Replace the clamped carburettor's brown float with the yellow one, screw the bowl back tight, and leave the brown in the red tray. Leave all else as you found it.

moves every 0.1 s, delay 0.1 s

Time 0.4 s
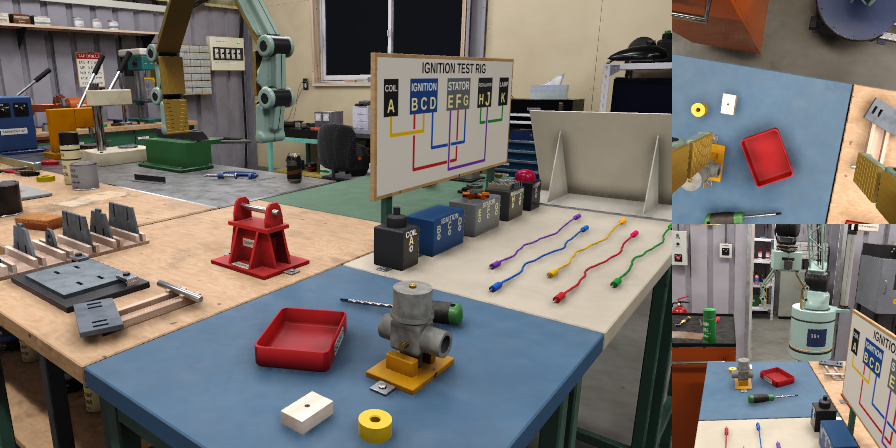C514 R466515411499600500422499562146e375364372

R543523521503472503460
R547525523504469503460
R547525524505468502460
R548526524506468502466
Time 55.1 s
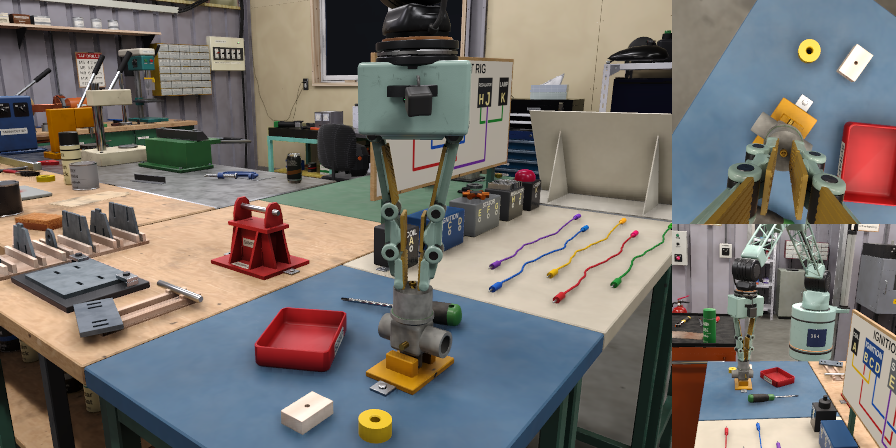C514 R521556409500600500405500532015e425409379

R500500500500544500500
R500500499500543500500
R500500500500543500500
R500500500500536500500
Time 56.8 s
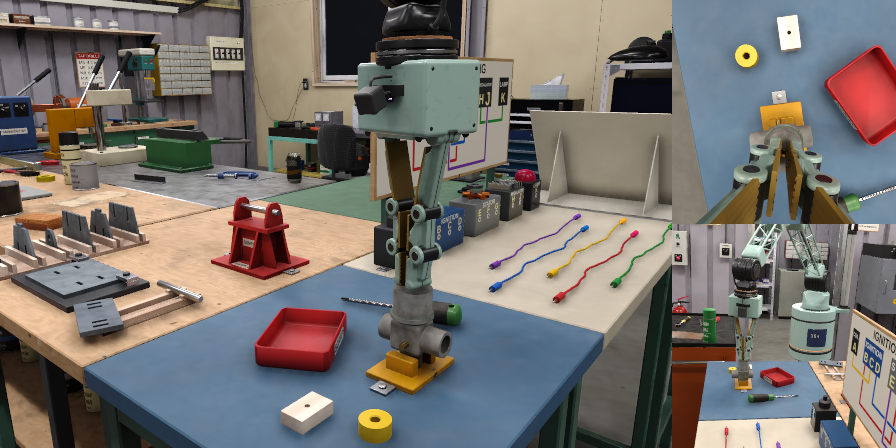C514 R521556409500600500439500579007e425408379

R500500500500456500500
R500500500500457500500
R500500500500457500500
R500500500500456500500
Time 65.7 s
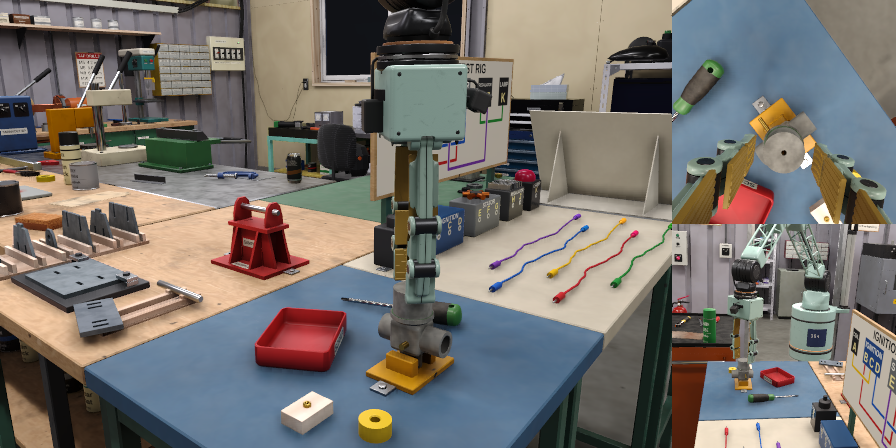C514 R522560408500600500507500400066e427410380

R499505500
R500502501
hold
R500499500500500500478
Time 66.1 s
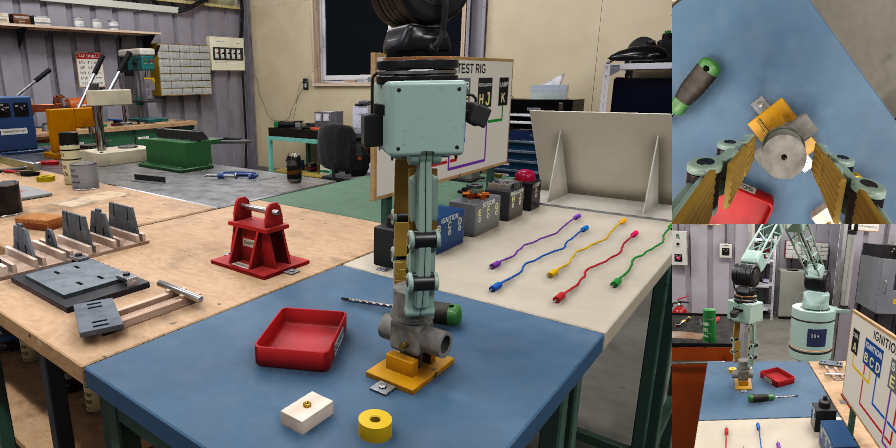C514 R521561409500600500507500400066e427411380

R500500500
hold
hold
hold
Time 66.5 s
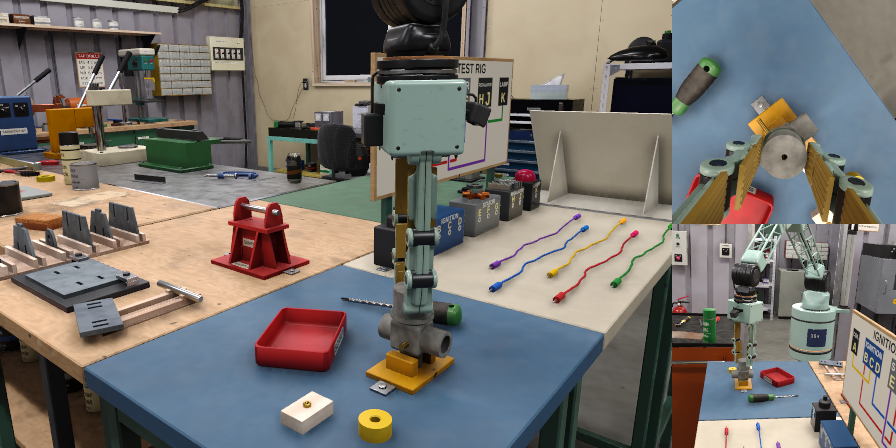C514 R521561409500600500507500400047e427411380

hold
hold
R500500500500500500496
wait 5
R500492500
R500484500500501500500
R500472501500506500500
R500469504500512500500
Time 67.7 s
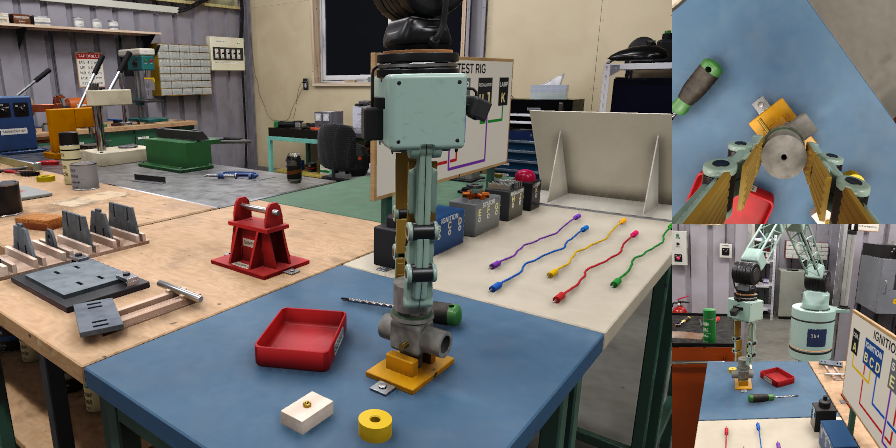C514 R521558409500600500506500400047e426410380

R499475511500520501500
R499488519500528501500
R500503525500534501500
R500512527500537500500
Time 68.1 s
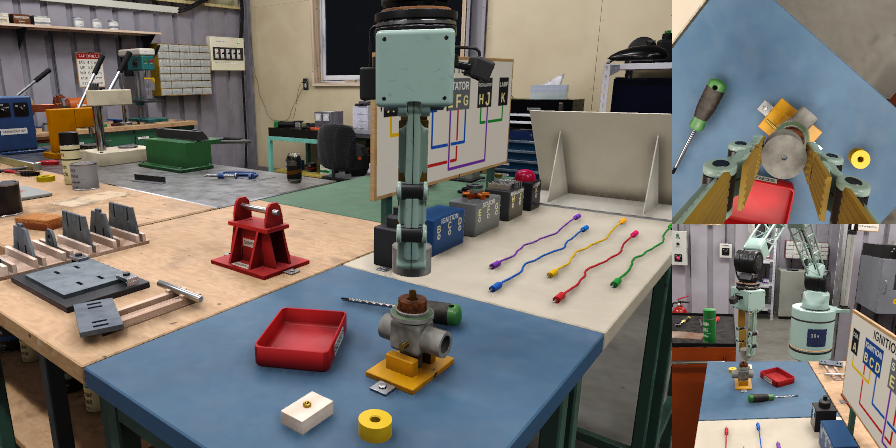C514 R521548413500600500480500402047e423406381

R499520527500539500500
R499523525500539500500
R499525523501540499500
R499526521501540499500
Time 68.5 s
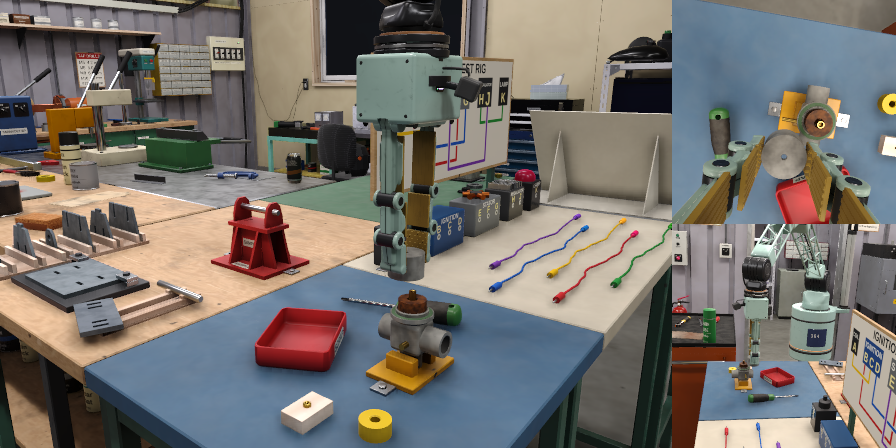C514 R521555423499600499432499427047e425412388

R499527519501540499500
R500529517500540500500
R499532513500537500500
R500532509500532499500
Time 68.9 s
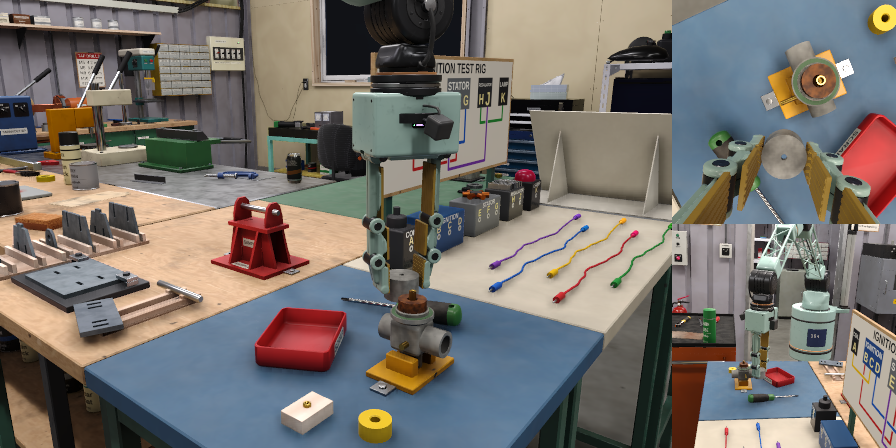C514 R521566431499600500403499476047e428420394

R499526504501519499500
R500517501501507499500
R500508499
hold
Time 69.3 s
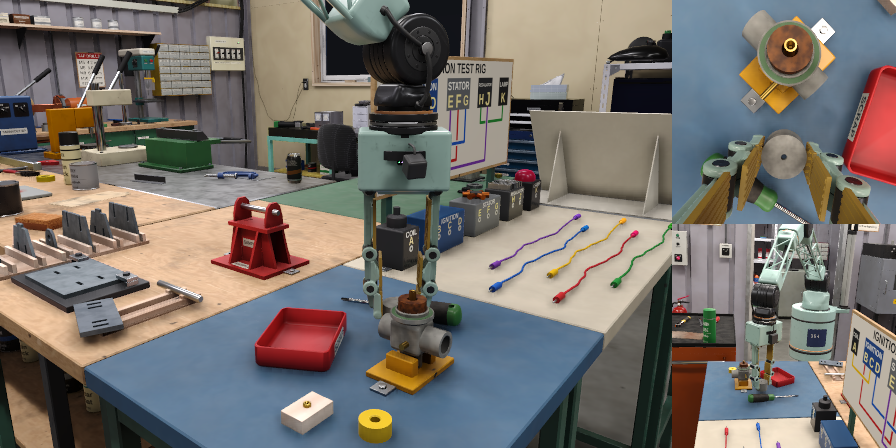C514 R520577434500600500400500506047e431426396

R500500500
hold
R500501500
R500504500
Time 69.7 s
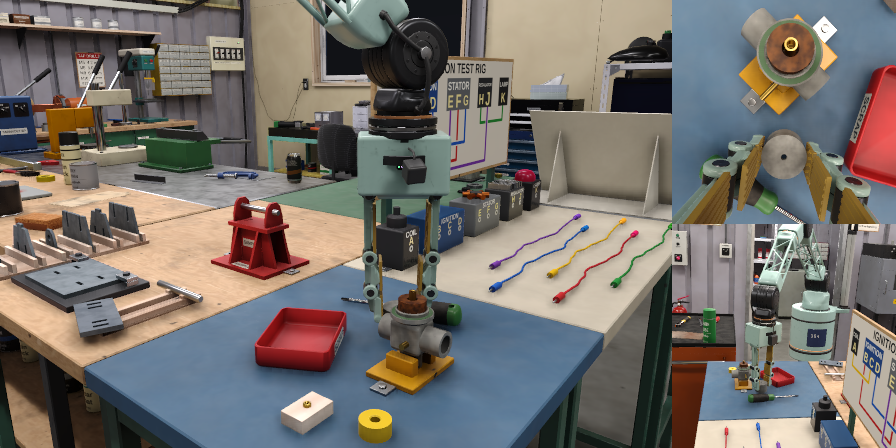C514 R521578434500600500400500506047e431426396

R500508500
R500509500
R500506500
hold
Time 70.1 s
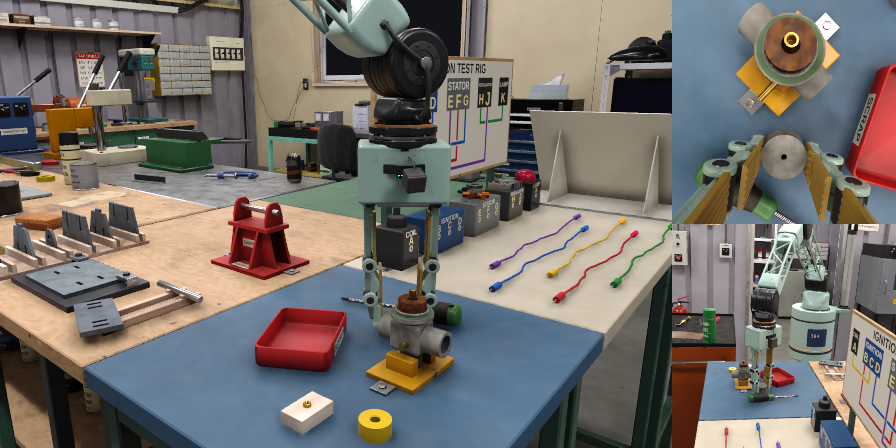C514 R520581434500600500400500506047e432428397

hold
R500501500500500500515
hold
hold
hold
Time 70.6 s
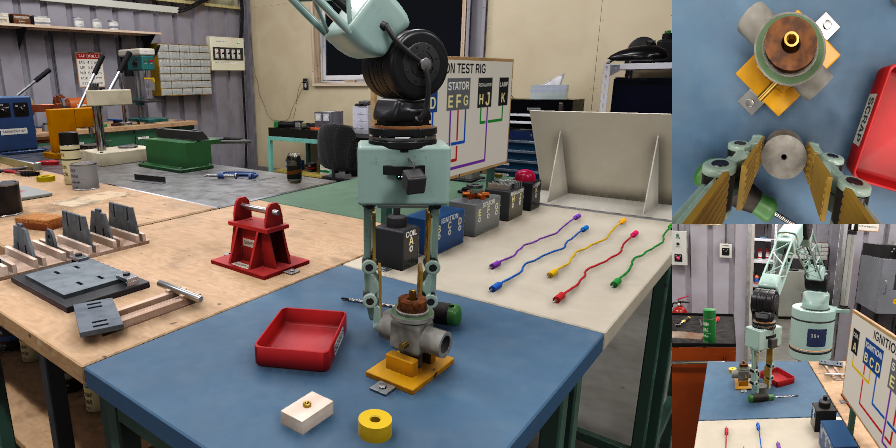C514 R520581434500600500400500506060e432428397

hold
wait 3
R500492500
R500483499500500500492
R500470494
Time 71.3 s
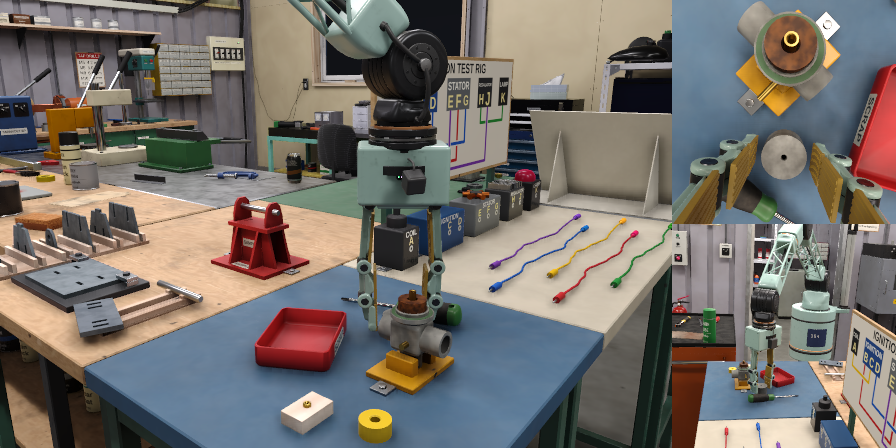C514 R520581434500600500400500506062e432427396

R501463487
R501459475
R501458465
R501462458
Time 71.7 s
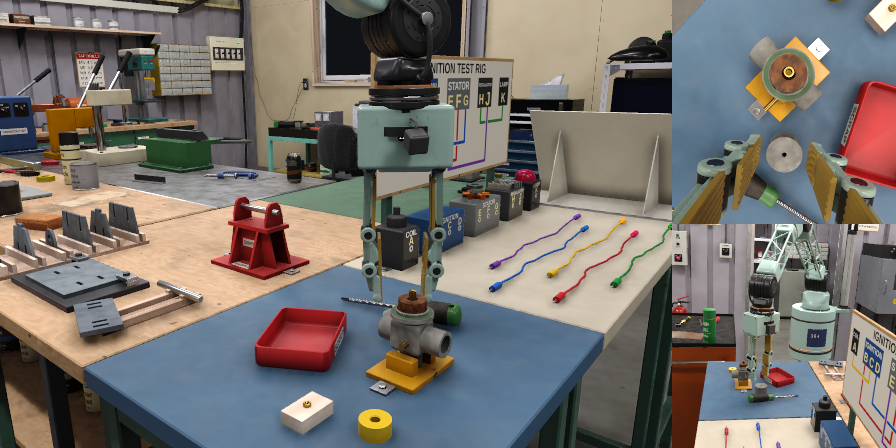C514 R521566429501600500400501506054e428418392

R501466457
R501477464
R501489474
R500503487
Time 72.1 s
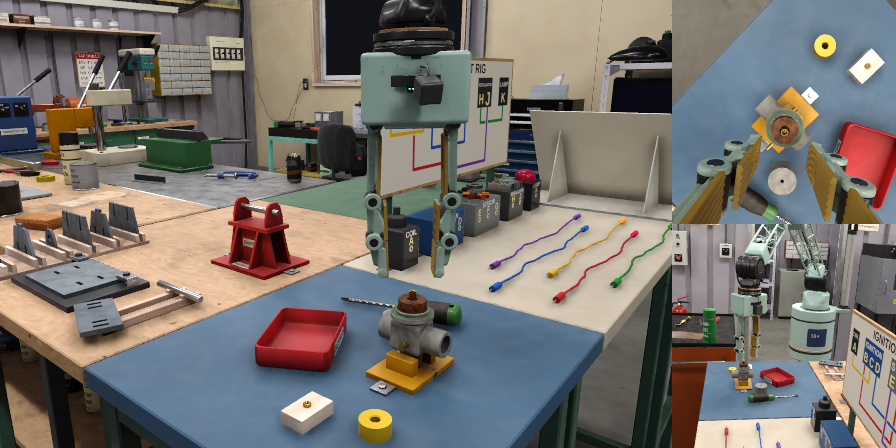C514 R521552411501600501400501506054e424407379

R500510495
R500508500
R500504501
hold
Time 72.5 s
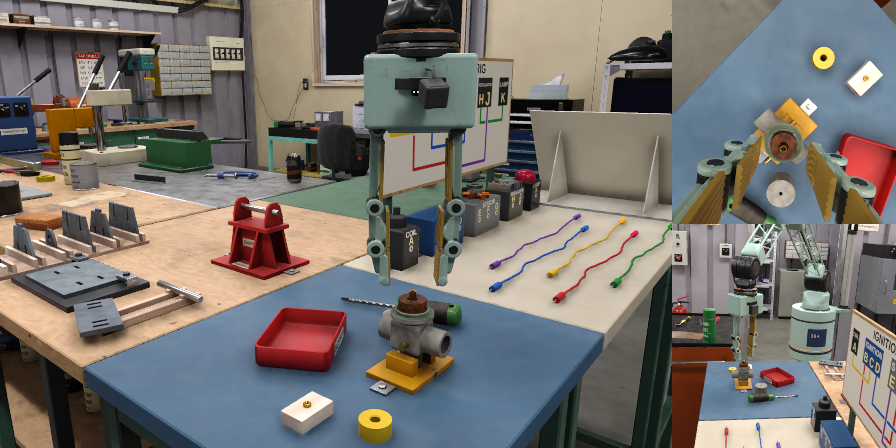C514 R521555409500600500400500506054e425408379

hold
R500511500
R500520500
R501523500
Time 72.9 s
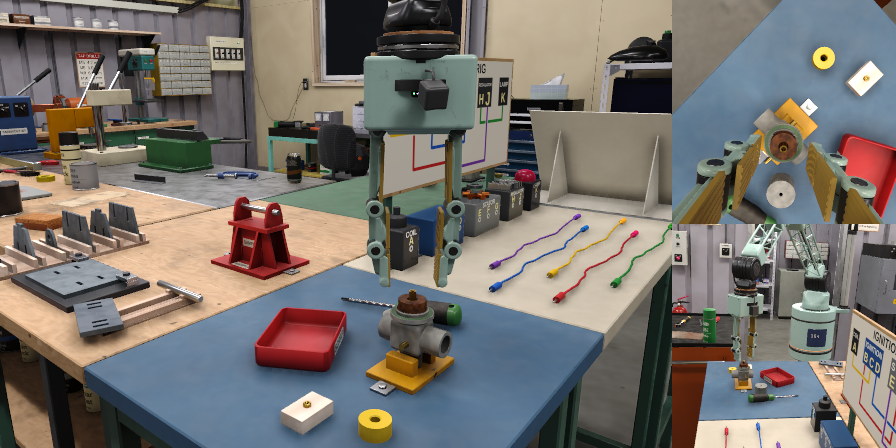C514 R521556409500600500400500506054e426409379

R500515500
R500506500
hold
hold
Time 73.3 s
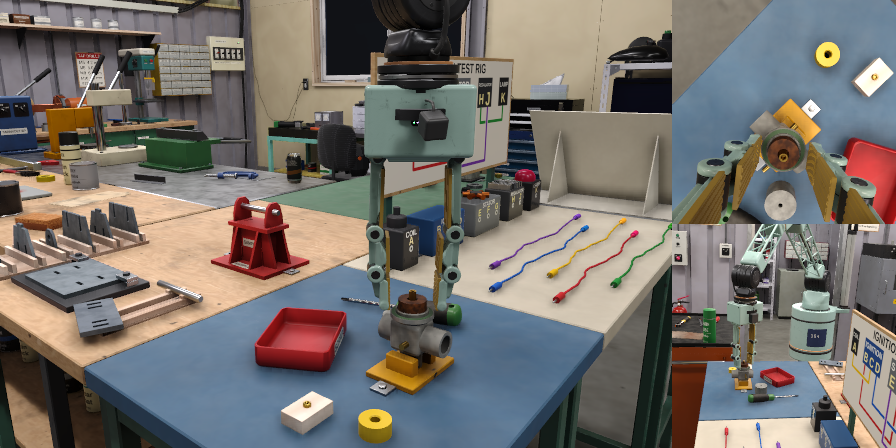C514 R521563409500600500400500506054e428412380

R500499500500500500478
hold
hold
hold
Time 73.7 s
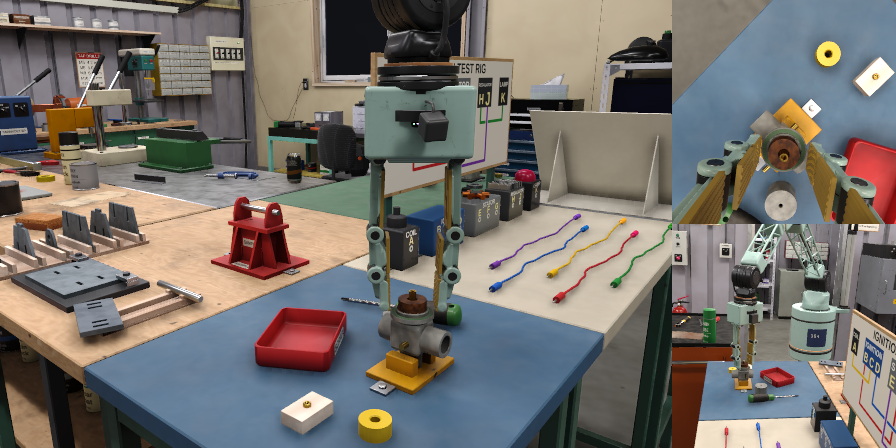C514 R521563409500600500400500506053e428412380

hold
hold
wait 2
R500493500
R500485500
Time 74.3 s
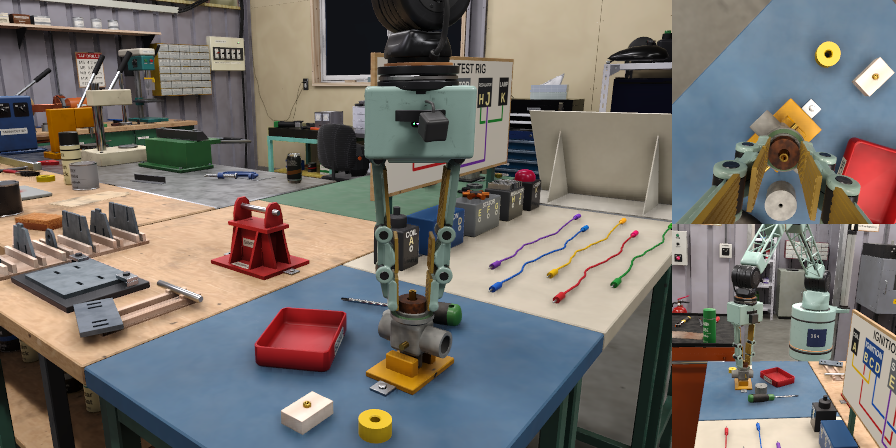C514 R521562409500600500400500506034e428412380

R499477500
R496476501500497500500
R485482507500490500500
R472490513500481500500
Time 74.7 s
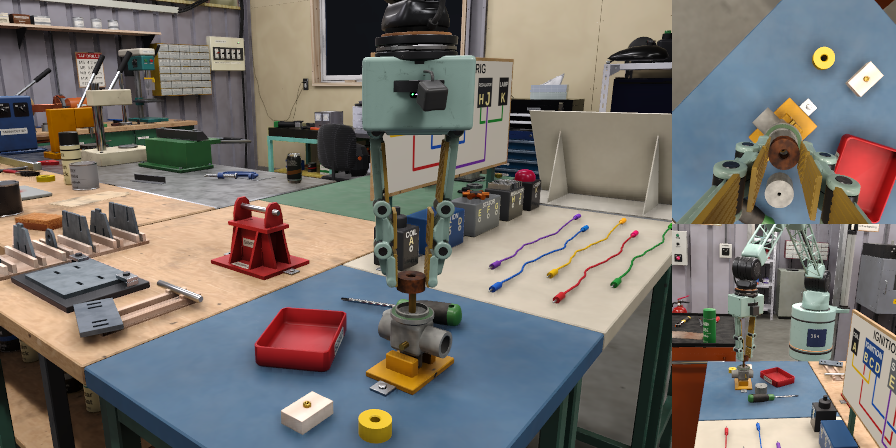C514 R520554409500600500400500503034e425408379

R459501520500471500500
R451508523500464500500
R448517525499461501500
R451523524499461501500
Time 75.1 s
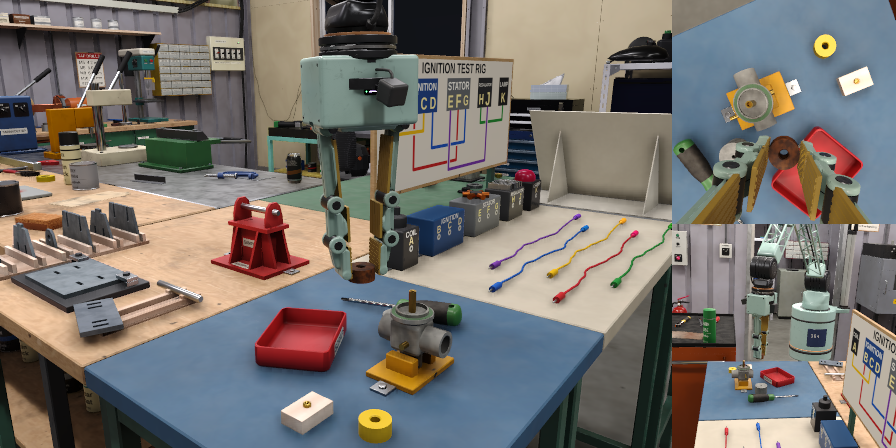C514 R500556419501600500411501455034e414397385

R459530520500463501500
R468533514500469502500
R482530508500480502500
R492524504500490502500
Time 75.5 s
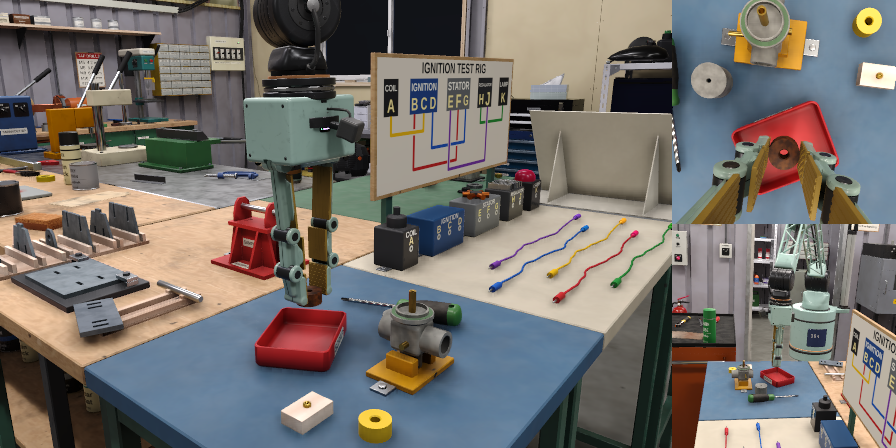C514 R487567425501600499437500422034e411397391

R499512500
hold
hold
hold
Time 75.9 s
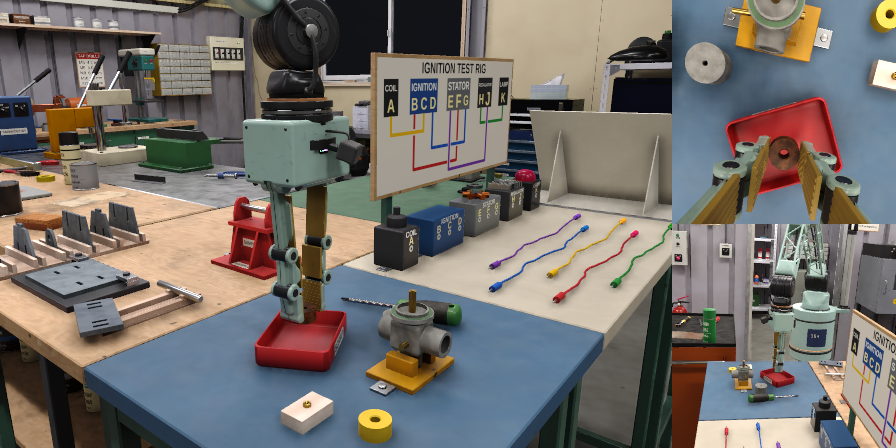C514 R487572425500600500441500419034e414400392

R500508500
R499516500
R499520500
R500517500
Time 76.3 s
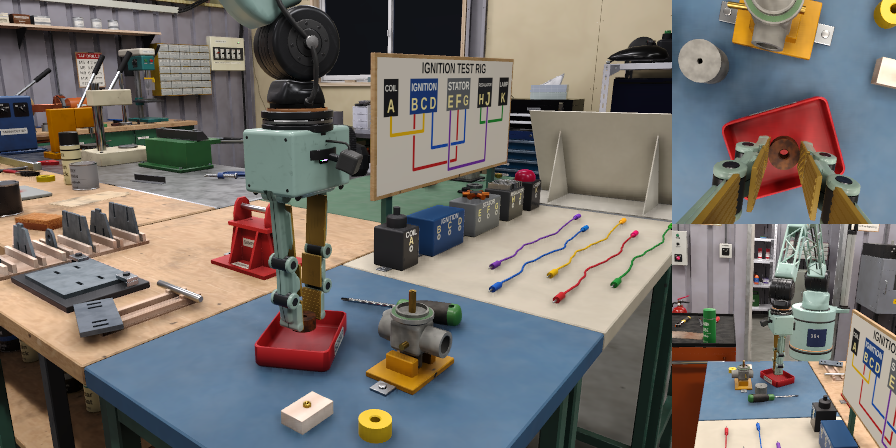C514 R486577425500600500441499419034e416403393

R500512500
R500510500
R500506500
R500504500
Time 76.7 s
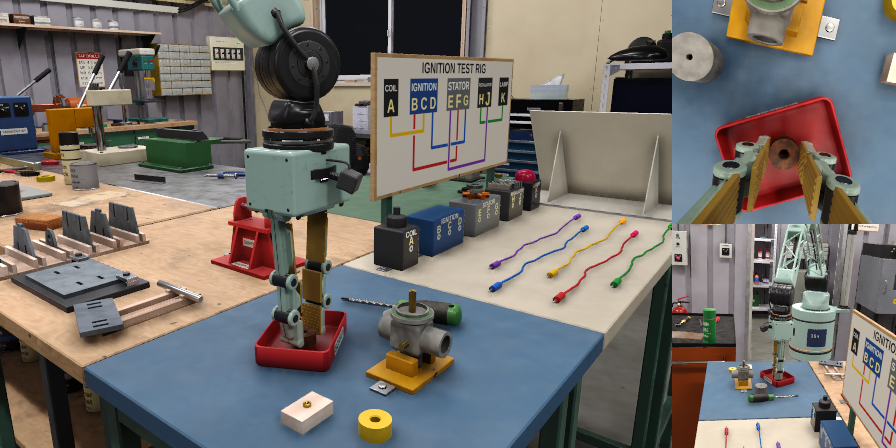C514 R486581425500600500441499419034e418406394

hold
hold
R500500500500500500515
hold
hold
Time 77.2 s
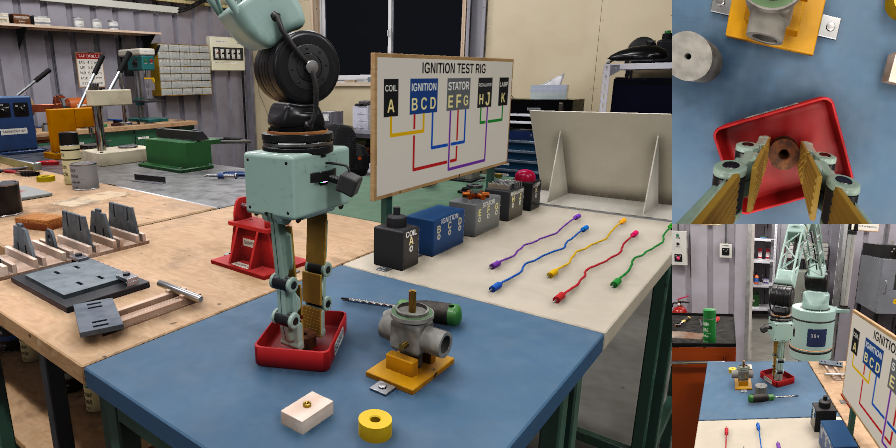C514 R486582425500600500441500419034e418406394

hold
hold
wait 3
R500493500
R500484499500500500505
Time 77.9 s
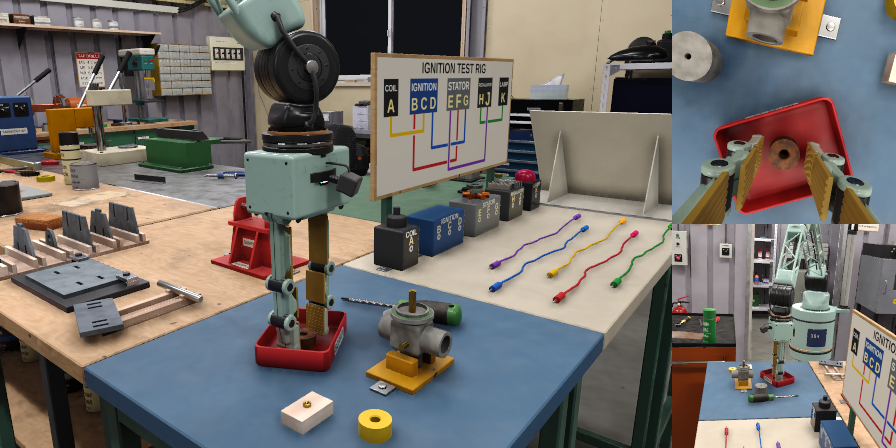C514 R486582425500600500441500419049e418406394

R503475493
R507473484
R513475469
R518477458
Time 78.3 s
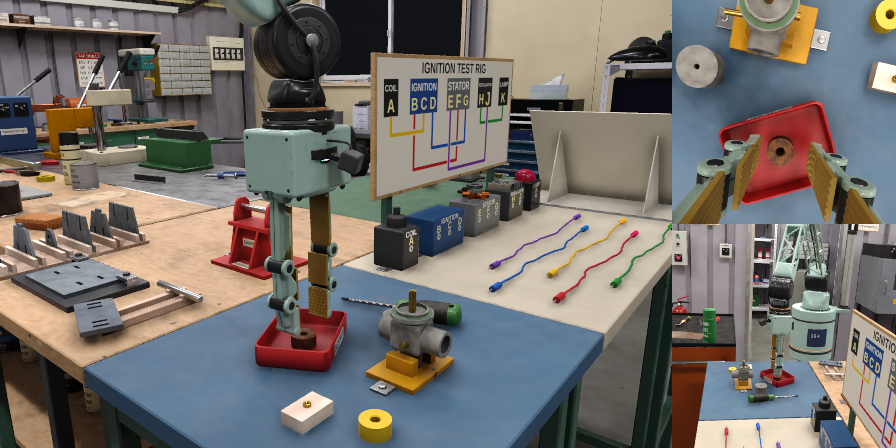C514 R488573422500600500441500419054e415401391

R522484450
R523489448
R523495448500500500500
R523499448
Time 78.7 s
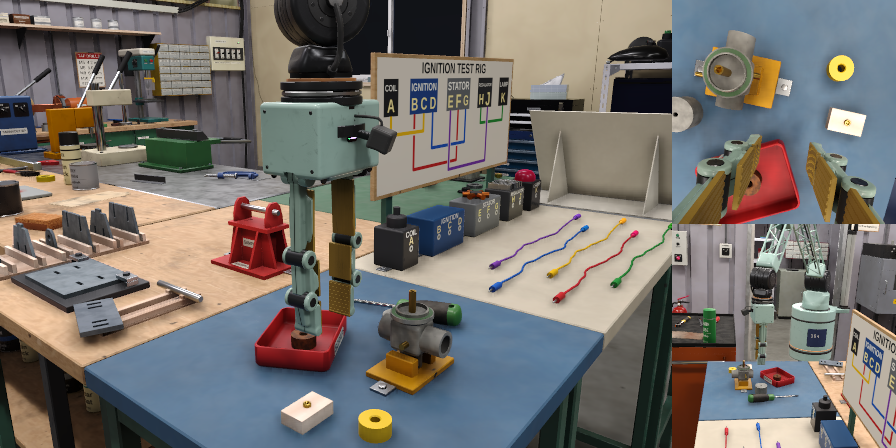C514 R497565401500600501441500419054e418398374

R522505448
R521509453
R516514465
R510517477
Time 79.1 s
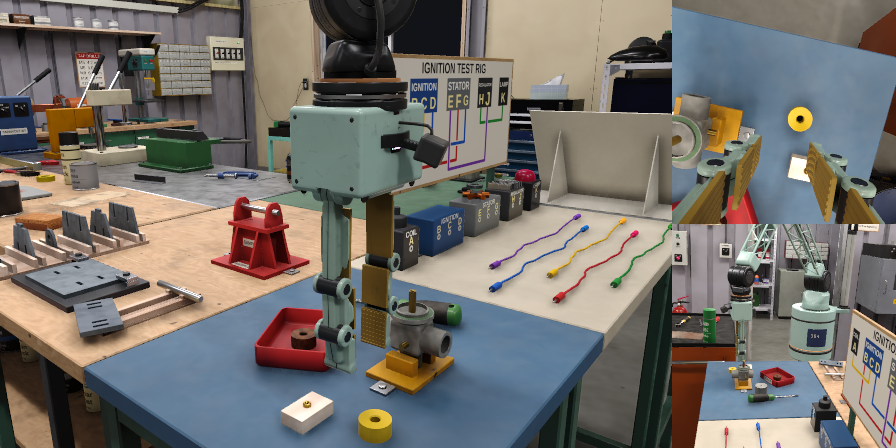C514 R505567383499600501441501419054e422400365

R504518490
R502515497
R500509501
hold
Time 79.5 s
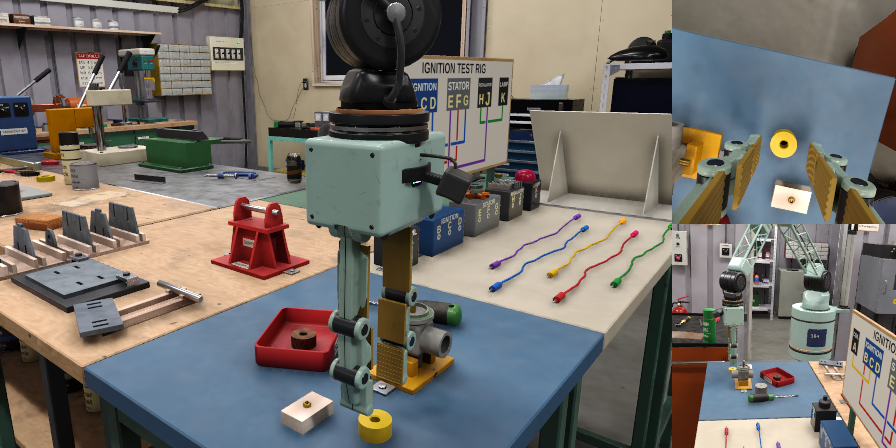C514 R508574377499600501441500419054e427405362

R499499500
R500500500
hold
hold
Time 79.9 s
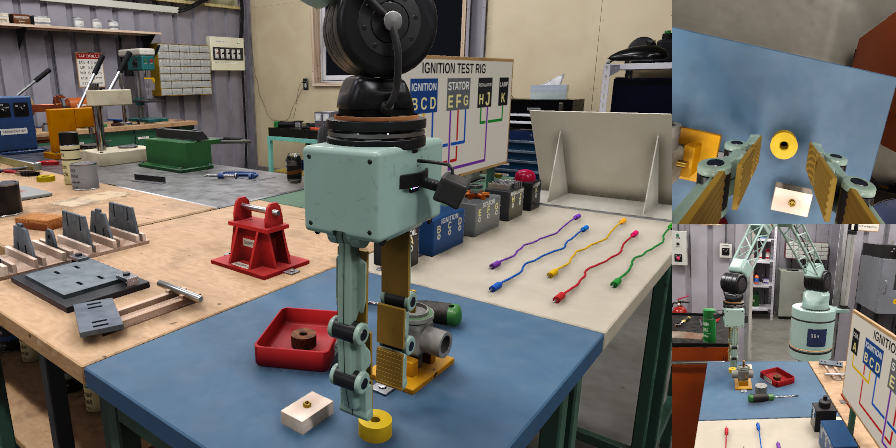C514 R507574377500600500441500419054e427405363

R501511500
R501520499
R501523499
R500514500
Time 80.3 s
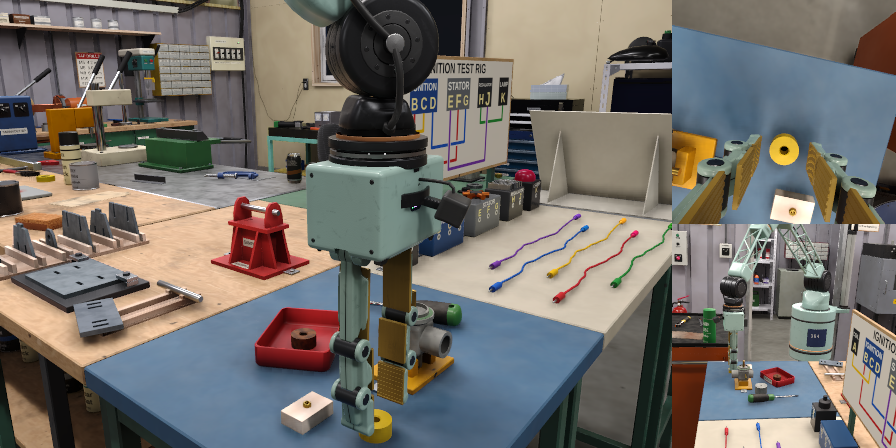C514 R508581376499600500441500419054e430409363

R500507500
hold
R500500500
R500499500500500500478
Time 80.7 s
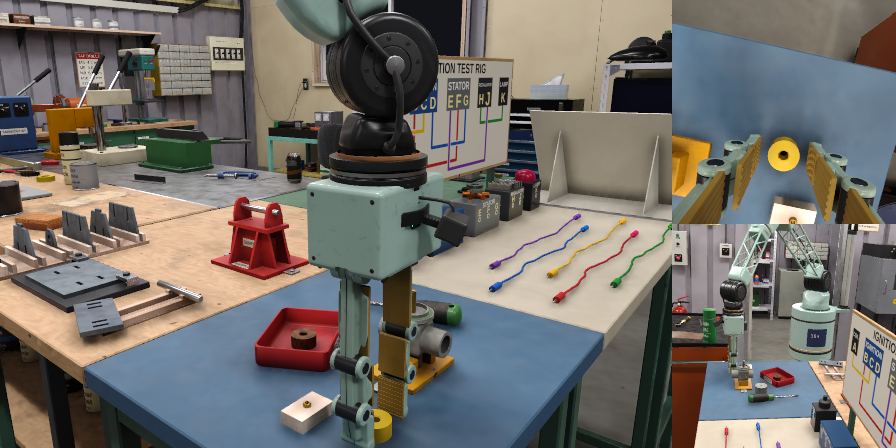C514 R508583376500600500441500419054e430410363

hold
R500500500
hold
hold
